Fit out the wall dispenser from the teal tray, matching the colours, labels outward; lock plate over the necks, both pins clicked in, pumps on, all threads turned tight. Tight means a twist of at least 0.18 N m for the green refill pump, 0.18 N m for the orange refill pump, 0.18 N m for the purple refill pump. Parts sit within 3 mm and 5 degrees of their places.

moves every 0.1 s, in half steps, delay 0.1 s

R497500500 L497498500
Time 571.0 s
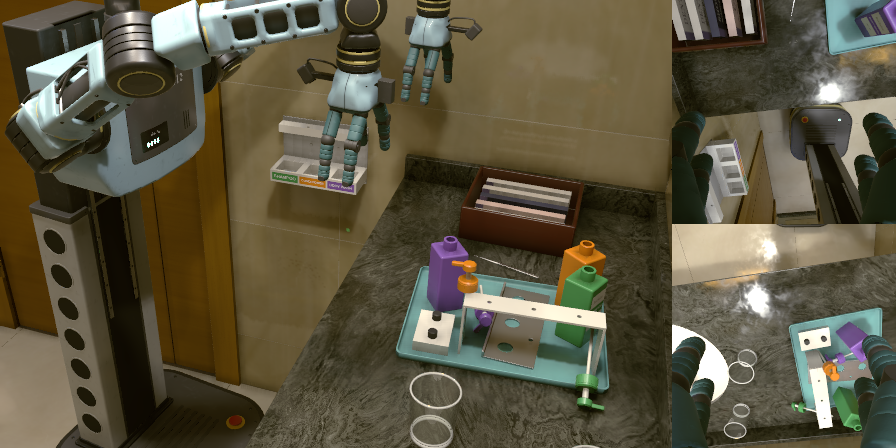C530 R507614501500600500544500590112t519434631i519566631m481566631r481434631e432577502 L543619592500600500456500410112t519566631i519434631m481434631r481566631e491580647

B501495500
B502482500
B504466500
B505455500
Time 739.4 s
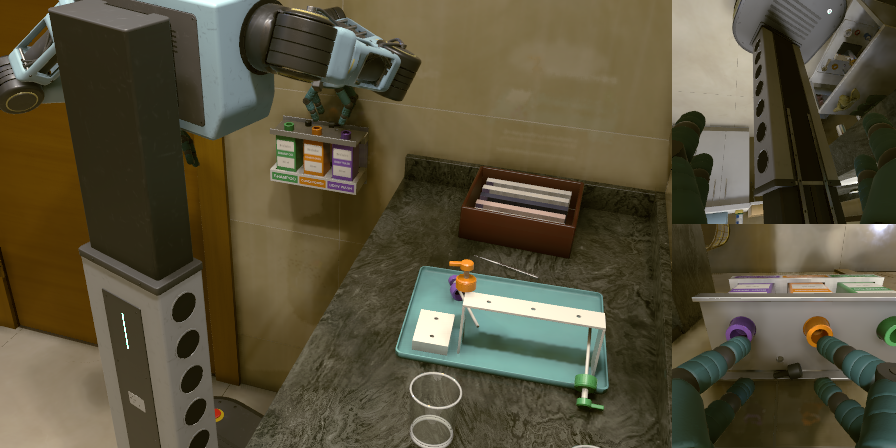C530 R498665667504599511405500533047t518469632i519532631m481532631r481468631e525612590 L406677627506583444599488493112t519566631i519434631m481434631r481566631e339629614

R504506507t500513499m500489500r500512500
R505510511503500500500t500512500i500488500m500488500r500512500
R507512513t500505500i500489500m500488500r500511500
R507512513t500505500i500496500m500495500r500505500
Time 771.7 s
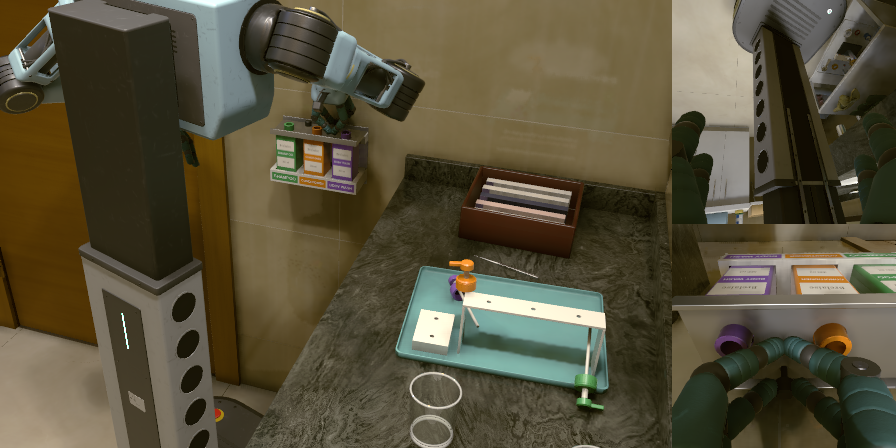C530 R499672668509596526405500533000t518492630i519507630m481513630r481488630e526619584 L406677627506583444599488493112t519566631i519434631m481434631r481566631e339629614

R500506494491500503500t502491501
Rt502492502i500504502
Ri500505502
Rt500497502i500506502
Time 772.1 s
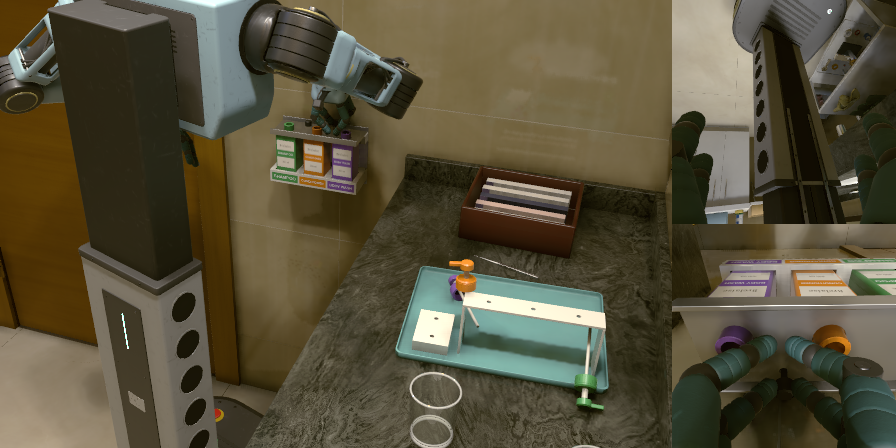C530 R499672668508597523405500533006t520487631i519509631m481513630r481488630e526619585 L406677627506583444599488493112t519566631i519434631m481434631r481566631e339629614

hold
hold
hold
R500508497499500501500
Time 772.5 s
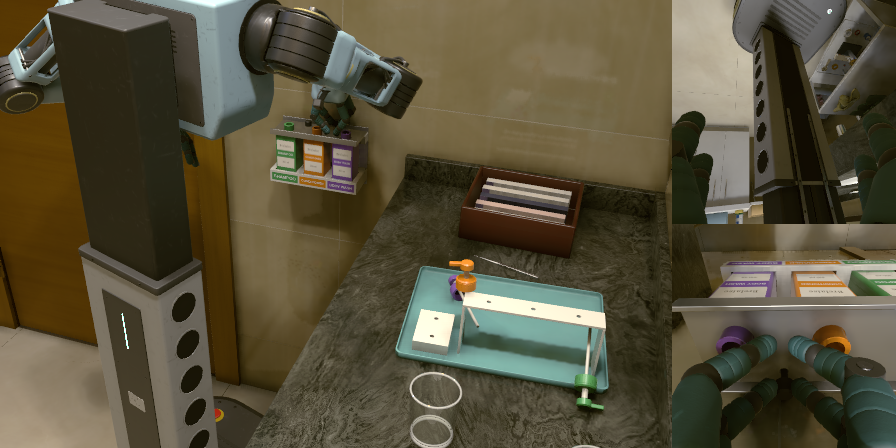C530 R499672668508597523405500533008t519487632i519511632m481513630r481488630e525618585 L406677627506583444599488493112t519566631i519434631m481434631r481566631e339629614

R500506497494500503500
R500506497491500503500
R502504496489500505500
R502504496486500505500
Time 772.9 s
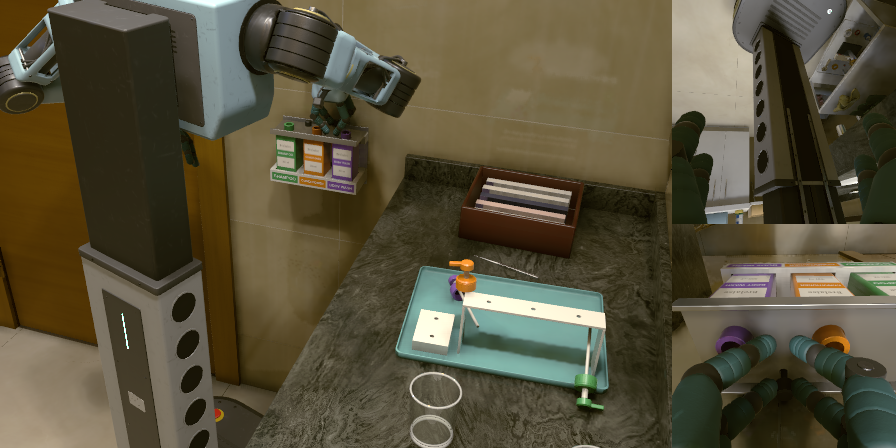C530 R499672668507598519405500533010t519487632i519512632m481513630r481488630e525618587 L406677627506583444599488493112t519566631i519434631m481434631r481566631e339629615

R502504496484500507500t498507498i500495498
R500504494483500505500t498511497i500492497
R502502496486500505500t498513495i500491496
R500500497487500504500t500502499i500498499
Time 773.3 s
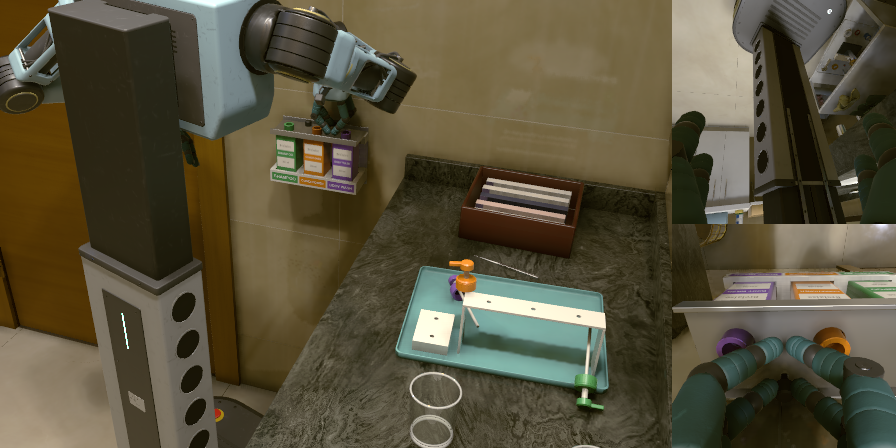C530 R499673668504599511405500533000t517495630i519508630m481512630r481488630e522617589 L406677627506583444599488493112t519566631i519434631m481434631r481566631e339629614

R500502497490500504500t501497501i500501501
Rt501496502
hold
hold
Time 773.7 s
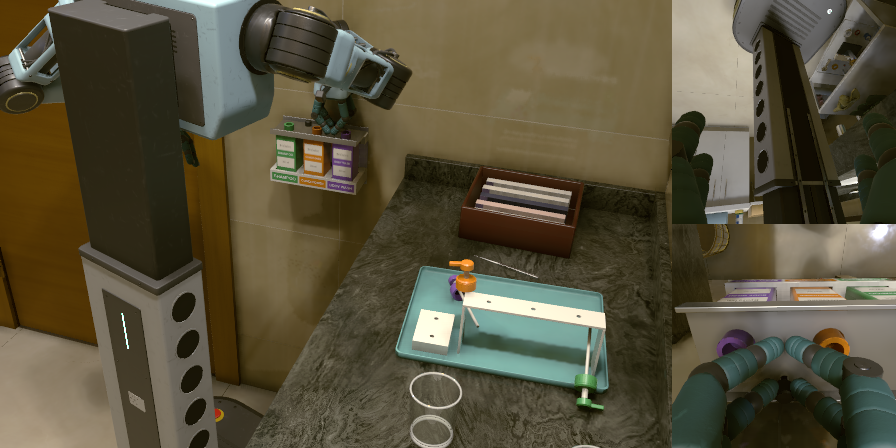C530 R499673668502600507406500533001t518492631i519509631m481512630r481488630e521616591 L406677627506583444599488493112t519566631i519434631m481434631r481566631e339629614

hold
Rt500499500i500501500m500480490r500520490
Ri500501500m500491496r500509496
Rm500501500r500499500
Rt500498500i500502500m500503500r500497500
Rt500496500i500505500m500504500r500496500
Rt500492500i500507500m500506500r500493500
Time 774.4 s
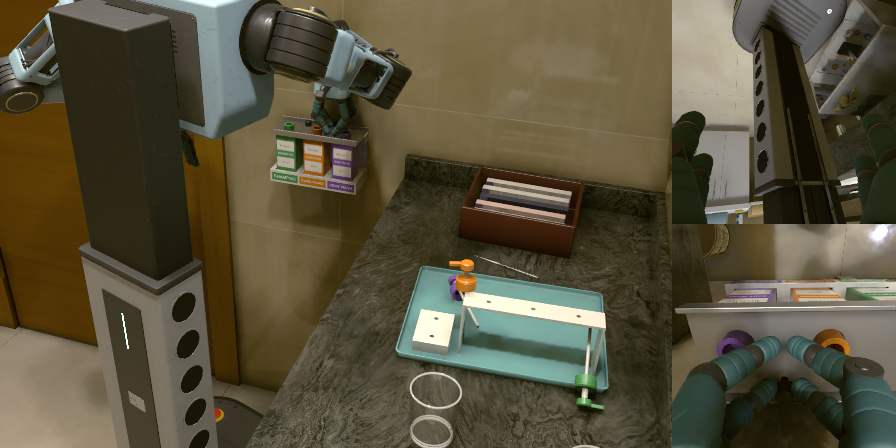C530 R499673668502600507406500533006t518489631i519511631m481515630r481486630e521616591 L406677627506583444599488493112t519566631i519434631m481434631r481566631e339629614

Rm500506501r500495501
Ri500505500m500501501r500499501
Rt500496500m500498501r500502501
R501486499t500496500i500505500
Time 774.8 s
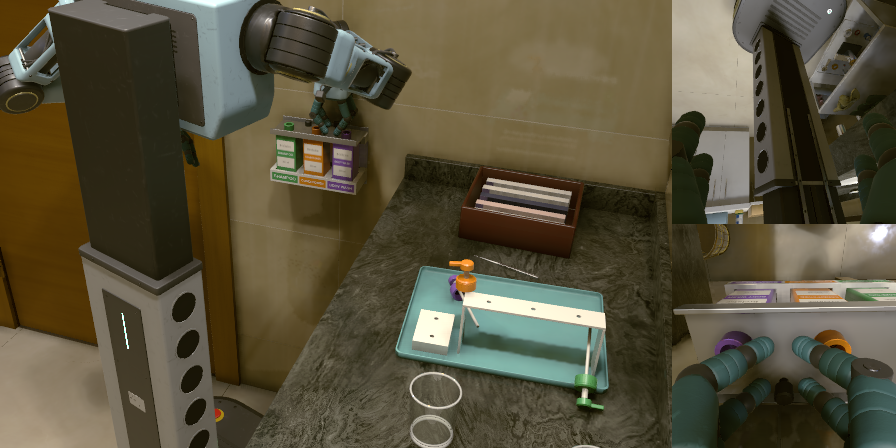C530 R499673668502600507406500533013t518485631i519514631m481519631r481482631e521616591 L406677627506583444599488493112t519566631i519434631m481434631r481566631e339629614

R504470502t500496500i500505501r500501500
R504466504t500496501i500505501
R503474503t500498501i500502501
Rt500501500i500499500
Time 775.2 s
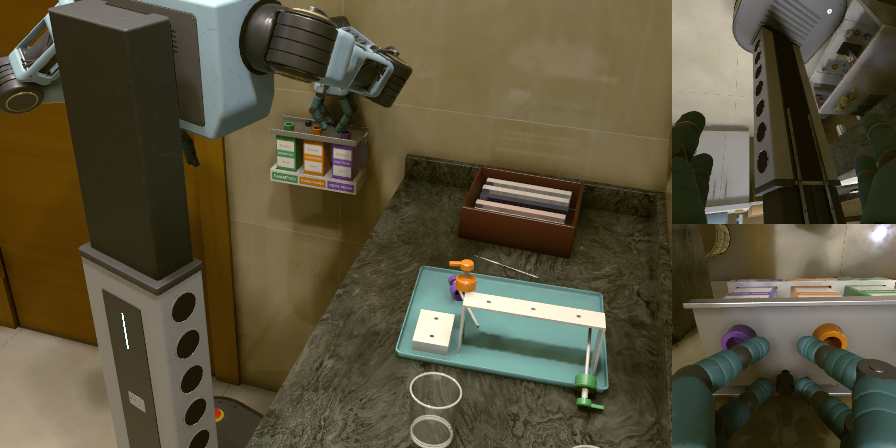C530 R500669669502600507406500533022t518481631i519519631m481517631r481483631e521614591 L406677627506583444599488493112t519566631i519434631m481434631r481566631e339629614

Rt500502500
Rt500502500
hold
Rt500503500i500497500m500497500r500502500
Rt500505500i500495500m500494500r500505500
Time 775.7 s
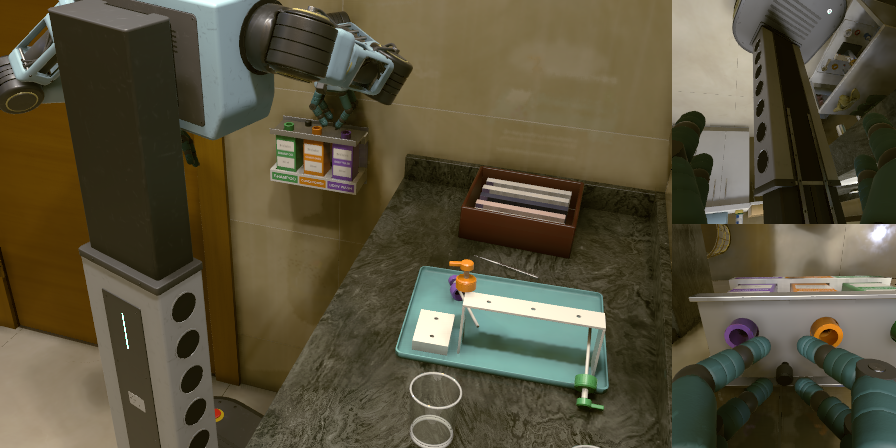C530 R500668669502600507406500533016t518484631i519516631m481515631r481484631e521614591 L406677627506583444599488493112t519566631i519434631m481434631r481566631e339629614

Rt500506500i500495500
Rt500505500i500495500m500494500r500505500
Rt500506500i500495500m500494500r500505500
Rt500506500i500495500m500494500r500505500
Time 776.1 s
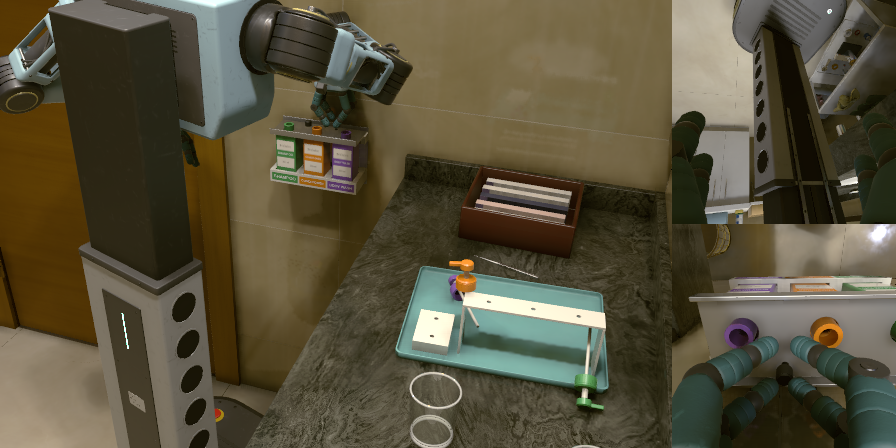C530 R500668669502600507405500533003t518491631i519510631m481508631r481490631e521614592 L406677627506583444599488493112t519566631i519434631m481434631r481566631e339629614

Rt500506500i500495500m500495500r500505500
R500500497i500495500r500505500
R500502497t500507497i500490496m500489495r500510496
R500504497t500519489i500472483m500471482r500527483
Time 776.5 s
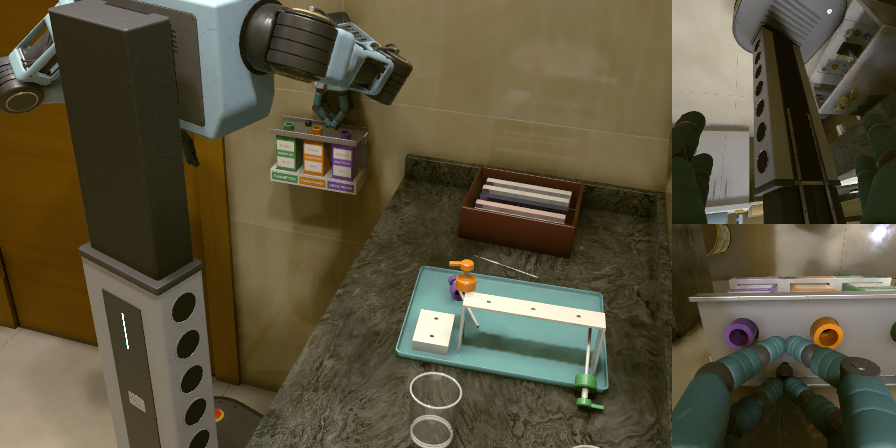C530 R500669669502600507406500533000t518495631i519507631m481505631r481493631e521614592 L406677627506583444599488493112t519566631i519434631m481434631r481566631e339629614

R500506497t500512494i500483491m500482490r500516491
R500508497t500506498i500491496m500491496r500508496
R502510496t500502499i500496498m500496498r500504498
R502512496r500504498
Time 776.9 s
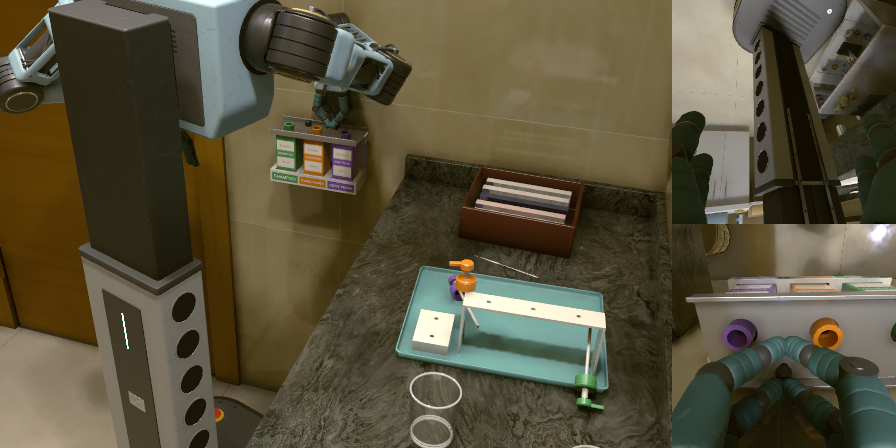C530 R499669669502600507405500533000t518495631i519507631m481504631r481492631e521614591 L406677626507583444599487493112t519566631i519434631m481434631r481566631e339629614

R503514497
R503516497m500496498
R503516497t500502499i500496498
R503516497m500497499r500505498
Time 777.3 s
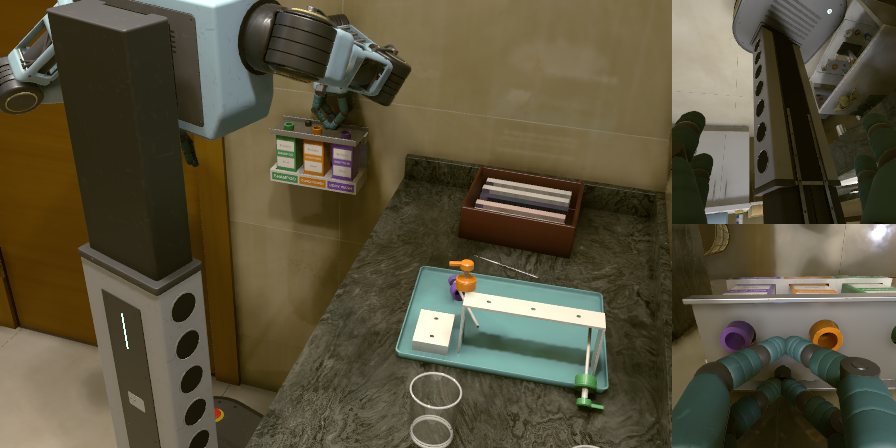C530 R499670669502600508405500532000t518495631i519508631m481504630r481492631e521615591 L406677626507583444599487493112t519566631i519434631m481434631r481566631e339629615

R506518497r500505498
R504518499
R504520499i500496498r500504498
R504518499m500498500
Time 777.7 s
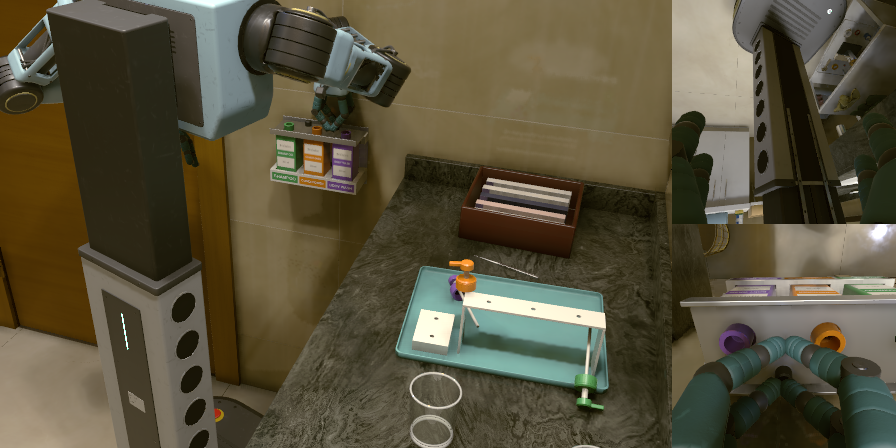C530 R499671669502600508405500533000t518495631i519508631m481503629r481491631e520615591 L406677626507583444599487493112t519566631i519434631m481434631r481566631e339629615

R503518497
R503520494m500500501
R504522496m500501501r500505498
R504524496
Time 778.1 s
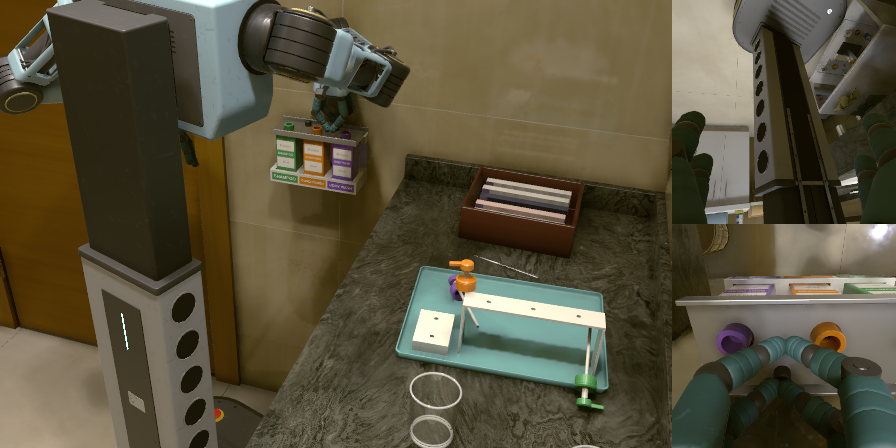C530 R499672669503600509405500532000t518495631i519508631m481501628r481490631e520615591 L406677626507583444599487493112t519566631i519434631m481434631r481566631e339629615

R504526496m500502501r500505498
R504528496
R504530496
R504530496m500502502r500504499
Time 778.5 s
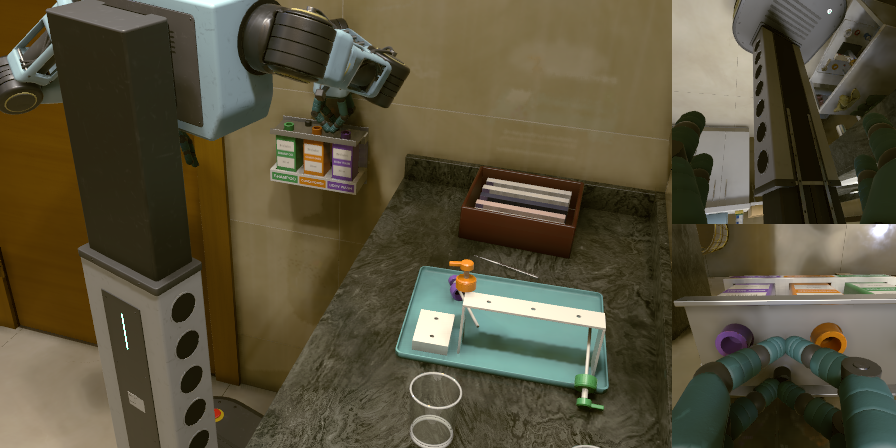C530 R499672669503600509405500533000t518495631i519508631m481502626r481490630e520615591 L406677626507583444599487493112t519566631i519434631m481434631r481566631e339629615

R504532496
R504534496
Rm500503503
hold
Rt500502498i500497498
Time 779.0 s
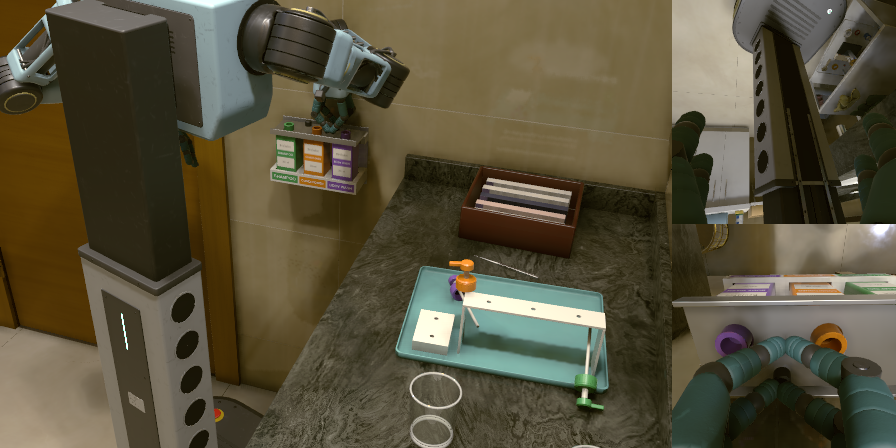C530 R499672669504599510405500533000t518495630i519508630m481502625r481490629e520616591 L406677626507583444599487493112t519566631i519434631m481434631r481566631e339629615

Rr500504500
Rt500501499
Rr500503500
R504518496t500498500i500500499m500507504r500500501
R504498496t500490501i500508501m500516506r500492502
R507474493t500483501i500515501m500524506r500485502
R509448489494500503500t500484501i500515501m500526506r500483502
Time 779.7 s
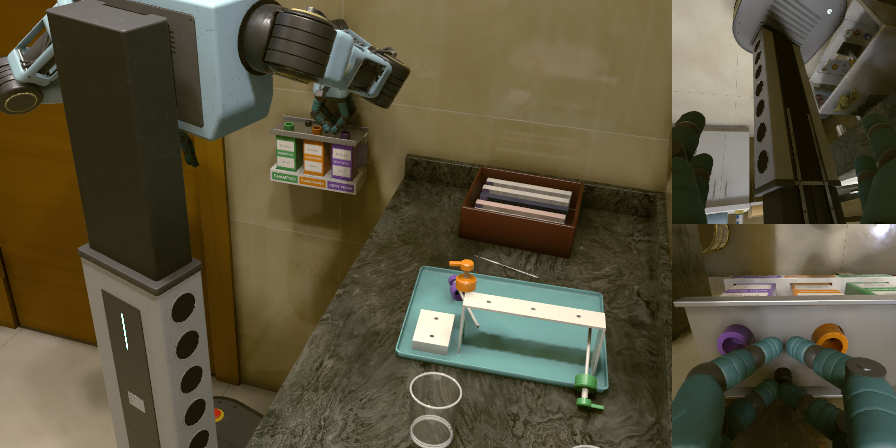C530 R500671669503600508406500533017t518483631i519517631m481513629r481481631e521615591 L406677627506583444599488493112t519566631i519434631m481434631r481566631e339630615

R521438461491498508500t500490500m500524505r500489501
R542448422490494515500m500509501r500496500
R563470383487492521500t500499500i500501500m500501500
R580488357484490523500t500501500m500497500r500502500
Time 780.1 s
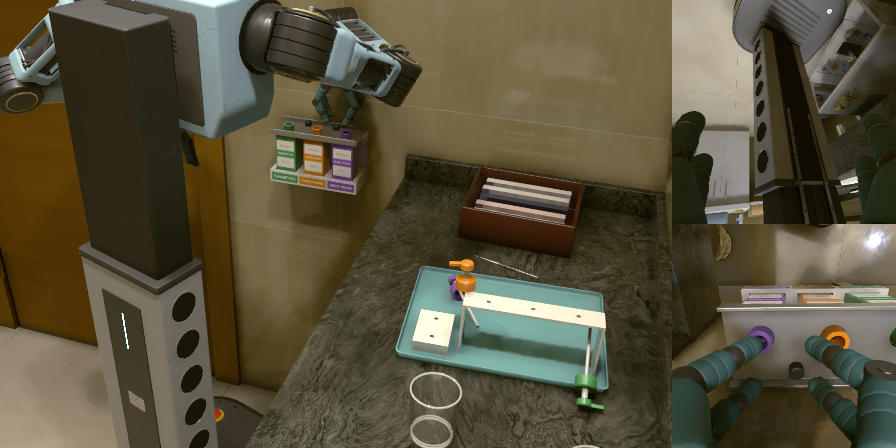C530 R504664660497600504405496531032t518476631i519524631m481527631r481474631e529614585 L406677627507583444599487493112t519566631i519434631m481434631r481566631e339629614

R583498343484490523500
R582502333485492522500m500497500r500502500
R578502329488492519500i500499500
R575502326489494518500r500501500
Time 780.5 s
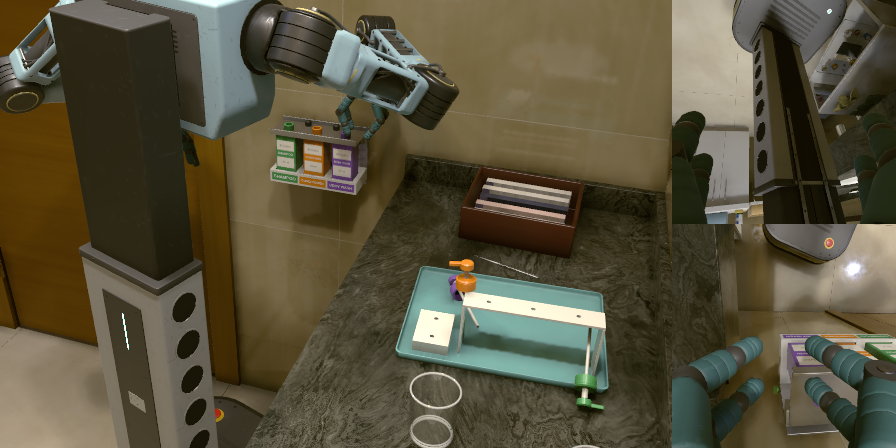C530 R517664636485599497405487527030t518477631i519523631m481524631r481476631e542617564 L406677627507583444599488493112t519566631i519434631m481434631r481566631e339629614

R572500326491496517500m500499500r500501500
R570500325491498514500
R568498324491500511500t500501500m500499500r500501500
R564496322493500510500m500499500r500501500
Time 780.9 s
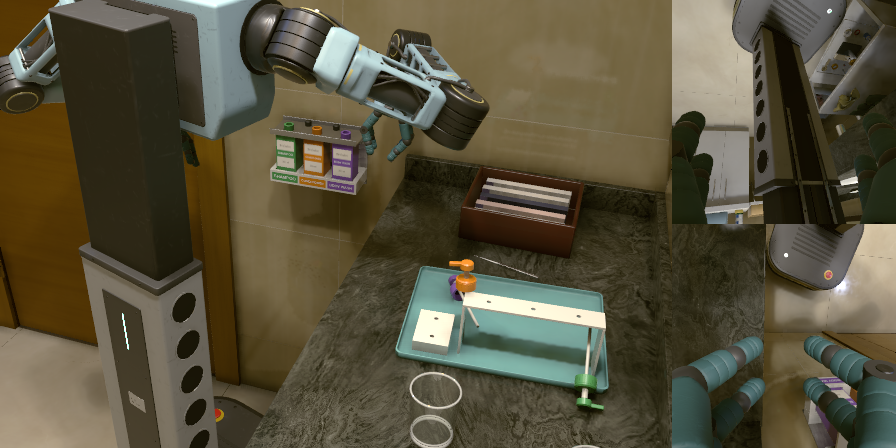C530 R528664610478597493406480526029t518477631i519522631m481523631r481477631e549613538 L406677626506583444599488493112t519566631i519434631m481434631r481566631e339629614

R561494322493502507500
R558492322
R556490322496504501500
R553488322496506498500
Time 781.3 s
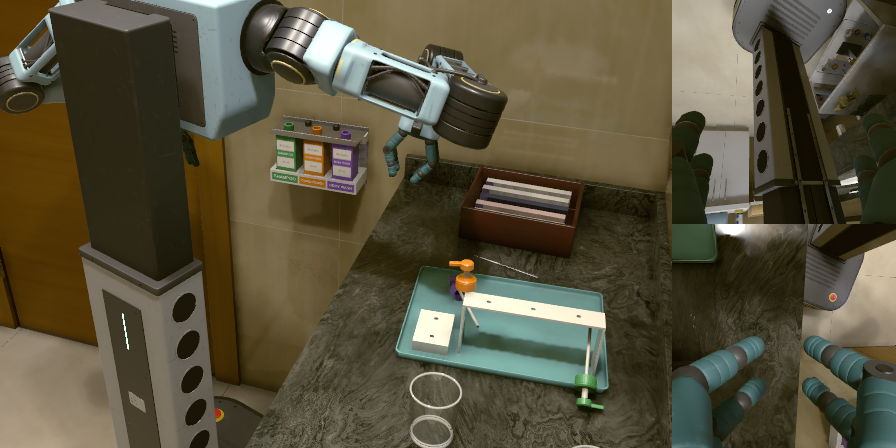C530 R537663583475596491407478528028t518478631i519522631m481522631r481478631e548598513 L406677626506583444599488493112t519566631i519434631m481434631r481566631e339629614

R550484322497508494500
R547482322497510491500e420334400
R544480322499510487500e405344419
R541478322499510484500e393360433
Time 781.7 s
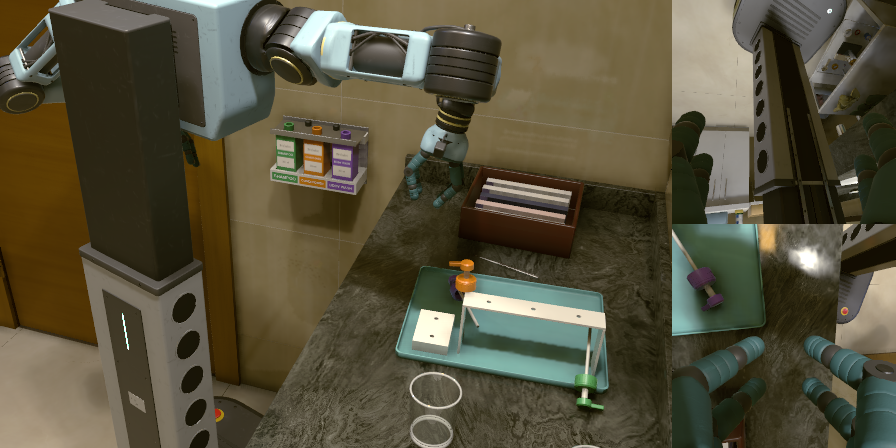C530 R545661556478597492407482533028t518478631i519522631m481522631r481478631e538573496 L406677626506583444599488493112t519566631i519434631m481434631r481566631e339629615

R539478319498512480500e384376447
R534478320498512477500e381394458
R530482324499514476500e385416468
R525488334498512474500e395436475
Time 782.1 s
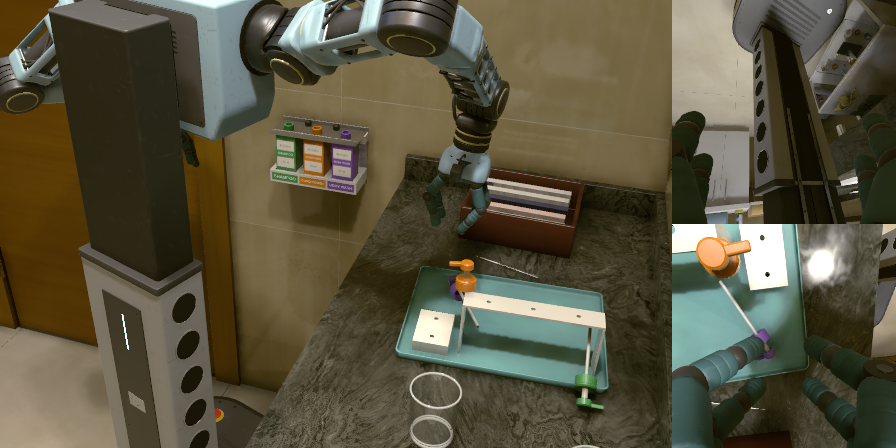C530 R552658525490599493408493539028t518478631i519522631m481522631r481478631e520555488 L406677626506583444599488493112t519566631i519434631m481434631r481566631e339629615

R517502361498510477500
R511520397498508483500
R506524437
R503518468
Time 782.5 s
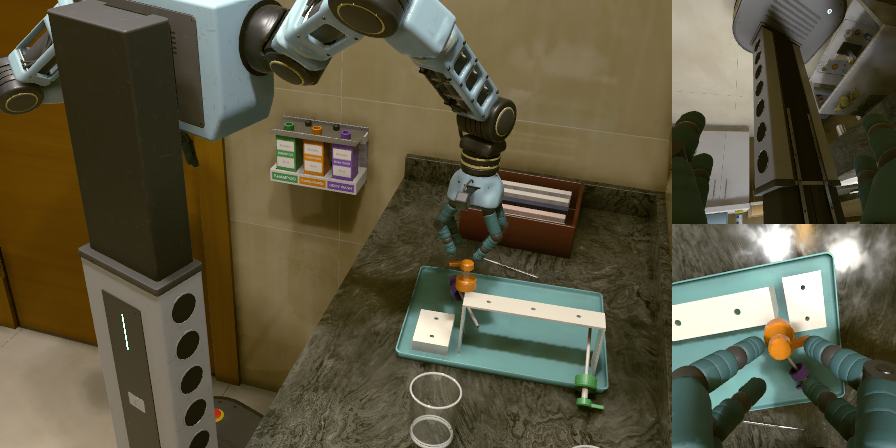C530 R554660509498600493410501543028t518478631i519522631m481522631r481478631e510550485 L406677626506583444599488493112t519566631i519434631m481434631r481566631e339630615

hold
hold
hold
hold
hold
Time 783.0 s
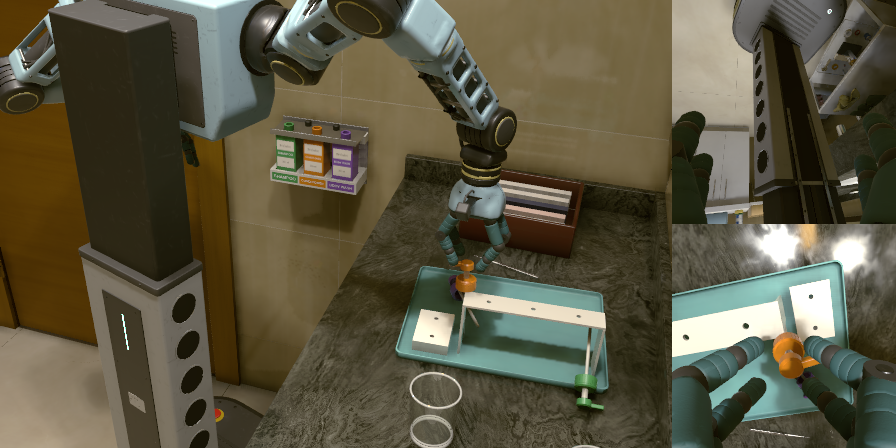C530 R555661508499600493410502543028t518478631i519522631m481522631r481478631e510550485 L406677626506583444599488493112t519566631i519434631m481434631r481566631e339630615

hold
hold
R500500503
R498500504
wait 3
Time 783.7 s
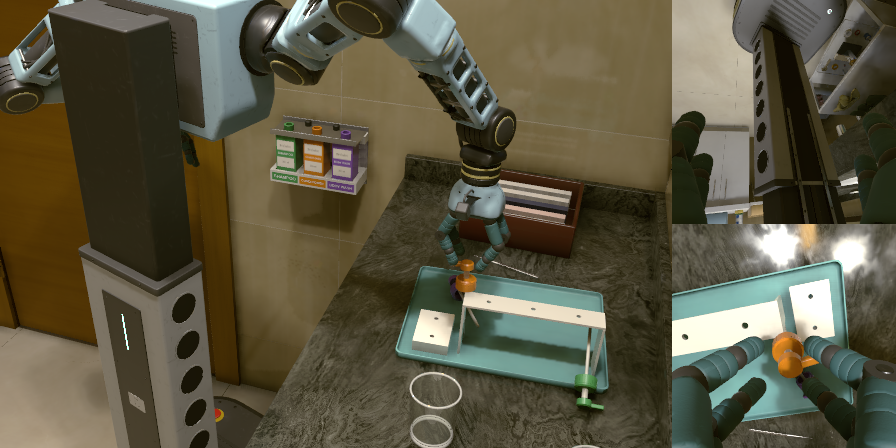C530 R555661509499600493410502543028t518478631i519522631m481522631r481478631e511550486 L406677626506583444599488493112t519566631i519434631m481434631r481566631e339630615

R500502503499490499500
R498504504499480499500
R498506507500470500500
R497508508500464500500
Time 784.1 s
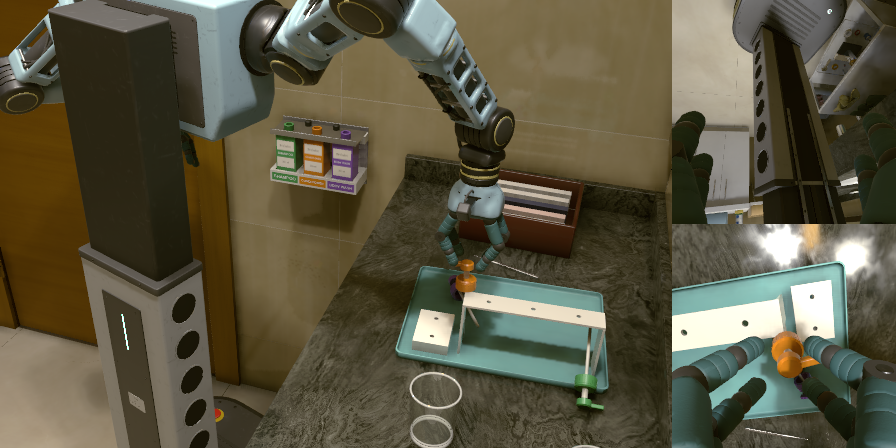C530 R554662509500600492407502536028t518478631i519522631m481522631r481478631e511550486 L406677626506583444599488493112t519566631i519434631m481434631r481566631e339630615

R497512508500462500500
R498518507500464500500
R498528504
R500538500500486500500
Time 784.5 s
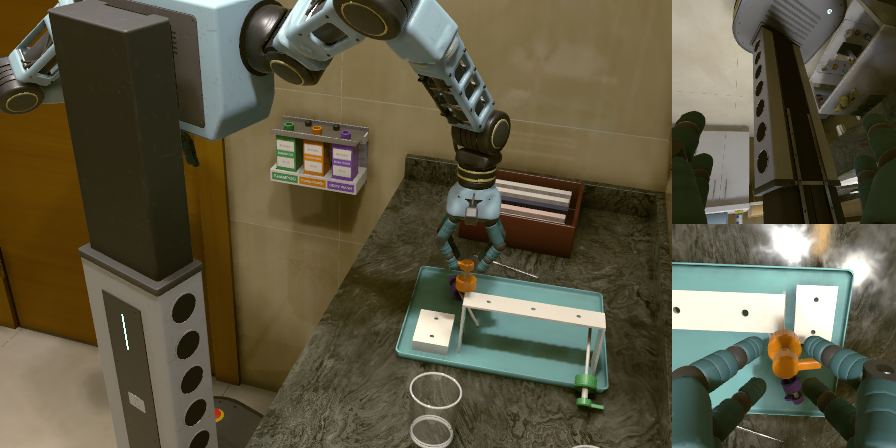C530 R554664510501600492402502518028t518478631i519522631m481522631r481478631e513551486 L406677626506583444599488493112t519566631i519434631m481434631r481566631e339630615

R499546499
R500544497
R497534497
R499518499
